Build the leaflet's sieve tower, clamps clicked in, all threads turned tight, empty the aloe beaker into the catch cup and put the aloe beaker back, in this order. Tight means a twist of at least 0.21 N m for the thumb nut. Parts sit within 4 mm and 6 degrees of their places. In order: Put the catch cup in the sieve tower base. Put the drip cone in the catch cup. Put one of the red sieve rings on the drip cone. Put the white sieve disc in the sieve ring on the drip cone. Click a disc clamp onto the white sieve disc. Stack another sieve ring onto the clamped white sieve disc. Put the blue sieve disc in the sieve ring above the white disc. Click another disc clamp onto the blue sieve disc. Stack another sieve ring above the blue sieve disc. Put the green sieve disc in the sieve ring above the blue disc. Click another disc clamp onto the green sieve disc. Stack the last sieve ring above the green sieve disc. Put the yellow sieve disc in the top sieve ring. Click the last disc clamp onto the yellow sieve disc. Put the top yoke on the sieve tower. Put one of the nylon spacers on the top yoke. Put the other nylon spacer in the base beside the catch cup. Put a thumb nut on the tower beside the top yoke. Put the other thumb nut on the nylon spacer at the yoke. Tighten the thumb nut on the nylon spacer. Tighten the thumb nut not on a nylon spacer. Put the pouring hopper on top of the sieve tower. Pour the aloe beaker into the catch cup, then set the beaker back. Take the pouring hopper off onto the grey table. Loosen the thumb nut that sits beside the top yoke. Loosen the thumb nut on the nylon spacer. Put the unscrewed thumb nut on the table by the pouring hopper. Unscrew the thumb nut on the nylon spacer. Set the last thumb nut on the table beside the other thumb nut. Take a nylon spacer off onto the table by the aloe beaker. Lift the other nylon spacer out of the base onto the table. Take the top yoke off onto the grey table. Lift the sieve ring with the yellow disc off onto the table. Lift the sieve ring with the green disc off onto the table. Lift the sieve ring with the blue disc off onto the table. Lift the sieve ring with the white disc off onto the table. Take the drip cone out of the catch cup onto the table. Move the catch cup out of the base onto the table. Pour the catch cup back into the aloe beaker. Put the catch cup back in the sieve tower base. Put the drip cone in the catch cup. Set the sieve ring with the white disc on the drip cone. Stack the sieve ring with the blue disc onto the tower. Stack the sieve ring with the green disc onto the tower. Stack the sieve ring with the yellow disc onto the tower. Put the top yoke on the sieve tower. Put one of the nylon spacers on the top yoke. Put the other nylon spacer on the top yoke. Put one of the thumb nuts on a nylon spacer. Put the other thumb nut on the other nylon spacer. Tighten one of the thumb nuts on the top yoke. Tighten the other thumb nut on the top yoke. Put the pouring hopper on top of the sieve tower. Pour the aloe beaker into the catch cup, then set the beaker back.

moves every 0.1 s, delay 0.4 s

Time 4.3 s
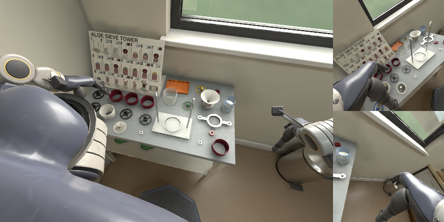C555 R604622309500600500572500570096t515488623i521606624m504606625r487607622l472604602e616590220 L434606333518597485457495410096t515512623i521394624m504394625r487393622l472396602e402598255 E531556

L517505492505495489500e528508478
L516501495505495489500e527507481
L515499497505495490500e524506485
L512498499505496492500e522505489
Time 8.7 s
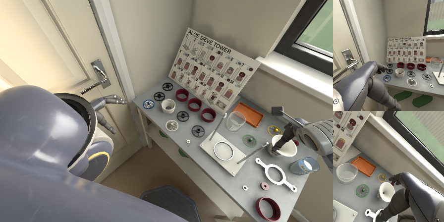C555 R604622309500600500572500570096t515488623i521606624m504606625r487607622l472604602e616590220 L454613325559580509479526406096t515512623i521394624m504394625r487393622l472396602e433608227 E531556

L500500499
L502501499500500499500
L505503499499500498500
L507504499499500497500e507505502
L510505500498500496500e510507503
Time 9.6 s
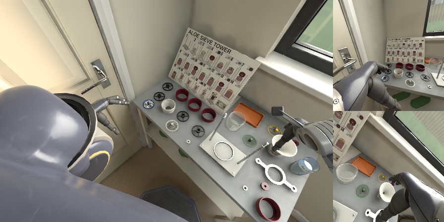C555 R604622309500600500572500570096t515488623i521606624m504606625r487607622l472604602e616590220 L457614325562578508480525405096t515512623i521394624m504394625r487393622l472396602e435609227 E531556

L523504503499502492500e518511508
L526502505499502492500e519512509
L528499506499503493500e519512512
L530497507500504493500e519512515
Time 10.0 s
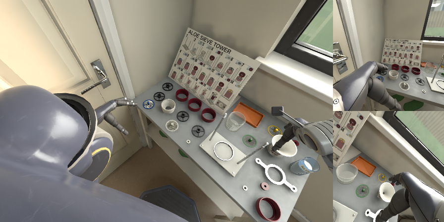C555 R604622309500600500572500570096t515488623i521606624m504606625r487607622l472604602e616591220 L465617326569572504481524405096t515512623i521394624m504394625r487393622l472396602e441612229 E531556

L531495509501504493500e519512517
L531492510501505494500e519512519
L531489510502506495500e517512522
L530487511504506496500e515511524
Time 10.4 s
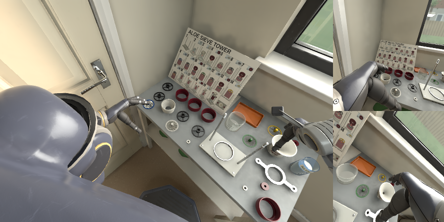C555 R604622309500600500572500570096t515488623i521606624m504606625r487607622l472604602e616590220 L477617328577564500480525405096t515512623i521394624m504394625r487393622l472396602e448617233 E531556

L529485512504506497500e513511526
L528483512505507499500e511510529
L526483512506507501500e508509531
L524483511507506502500e505507531
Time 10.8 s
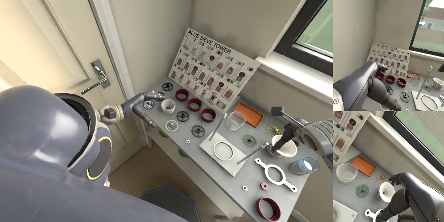C555 R604622309500600500572500570096t515488623i521606624m504606625r487607622l472604602e616590220 L491613333582557495474530408096t515512623i521394624m504394625r487393622l472396602e456622242 E531556

L521484510507506504500e501506532
L518486509507506506500e497504533
L516489508507506508500e494502533
L513492507507506510500e491501532
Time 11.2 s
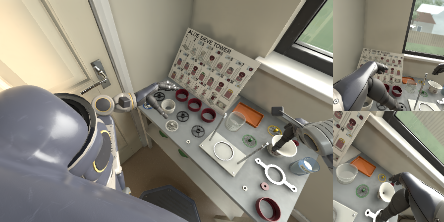C555 R604622309500600500572500570096t515488623i521606624m504606625r487607622l472604602e616590220 L503606338582557491465537414096t515512623i521394624m504394625r487393622l472396602e461627254 E531556

L509495507507505512500e487499531
L507498506506504513500e484498529
L504502505506503513500e482496527
L501506505505503514500e480495524
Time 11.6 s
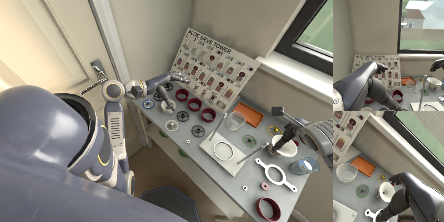C555 R604622308500600500572500570096t515488623i521606624m504606625r487607622l472604602e616590220 L511601342574567490453541422096t515512623i521394624m504394625r487393622l472396602e460629268 E531556

L497509505505502515500e478493523
L494511505505501515500e477492520
L492513504504501515500e477492517
L490515503503501515500e478490515
